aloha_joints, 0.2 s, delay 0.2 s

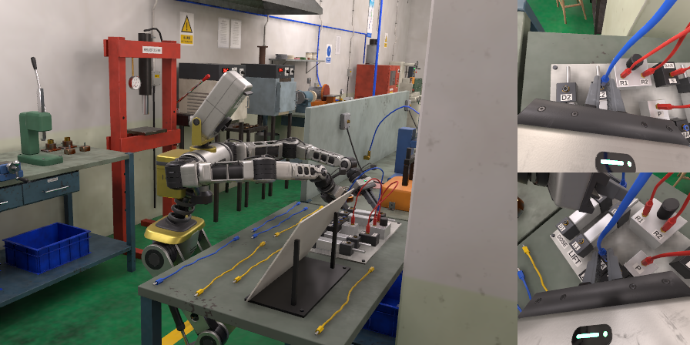R joints 98 -7 -106 61 86 -37 27, 570 197 99, 46 54 -71, 76 -65 0, 13. L joints 94 42 -102 64 102 -39 -8, 691 263 98, 64 -31 -70, -43 -90 0, 13. Torso joints 357. Base. Camera 840 -1784 672, -30 93 -22, 95 31 4
[1.648, 0.741, -1.773, 1.113, 1.785, -0.676, -0.132, 0.12, 1.710, -0.127, -1.850, 1.066, 1.507, -0.646, 0.473, 0.12, 0.357, 0.000, 0.000, 0.000]

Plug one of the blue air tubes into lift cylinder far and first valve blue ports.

[1.639, 0.745, -1.774, 1.118, 1.780, -0.668, -0.132, 0.00, 1.702, -0.125, -1.854, 1.067, 1.502, -0.642, 0.473, 0.00, 0.357, 0.000, 0.000, 0.000]
